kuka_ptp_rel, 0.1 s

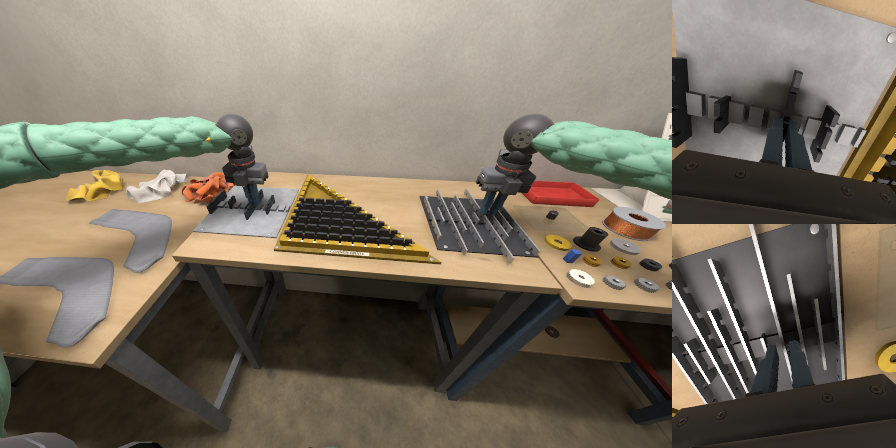R joints 99 64 -94 112 95 -92 48, 711 -367 42, 0 -1 -100, -1 -100 1, 16. L joints 106 61 -105 113 -83 86 -129, 709 331 26, 0 0 -100, 0 -100 0, 6. Torso joints 488. Base. Head 6 39. Camera 146 9 414, 77 8 -63, 11 -99 0

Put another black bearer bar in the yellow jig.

L: PTP_REL {A1 0.27, A2 0.00, A3 0.26, A4 -0.02, A5 0.31, A6 0.41, A7 0.00}
L: GRIP(0.0)
